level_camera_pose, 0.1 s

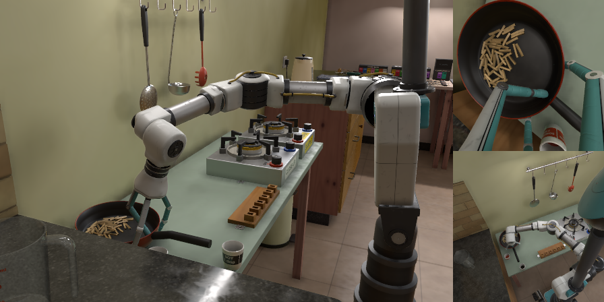R -234 546 939, -33 93 14, 86 36 -36, 101, tips 0 37 172, 58 33 199, -59 32 200. Camera 1357, 0 31 95, 100 -1 0
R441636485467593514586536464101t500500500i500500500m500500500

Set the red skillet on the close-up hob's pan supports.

R442635485467593514586536464086t500511489i490487501m509487501
